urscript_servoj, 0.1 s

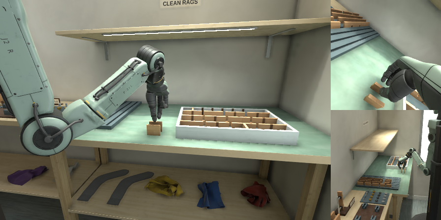R joints -12 1 125 27 -98 -37, 463 188 70, 0 0 -100, 51 86 0, 16, tips 19 39 149, 30 74 150, 8 74 150, -13 49 79. Torso joints 620. Base. Camera 255 -464 295, 35 89 -28, 93 -37 -2
servoj([-0.2087, 0.0192, 2.1821, 0.4644, -1.7102, -0.6382])
rq_move(220)
set_thumb([0.019, 0.039, 0.149])
set_index([0.030, 0.074, 0.150])
set_middle([0.008, 0.074, 0.150])
set_ring([-0.013, 0.049, 0.079])
set_torso([0.620])
set_base([0.000, 0.000, 0.0000])

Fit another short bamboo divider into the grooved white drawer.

servoj([-0.2098, 0.0057, 2.1660, 0.4601, -1.6812, -0.6473])
rq_move(219)
set_thumb([0.020, 0.039, 0.149])
set_base([0.000, 0.000, -0.0002])
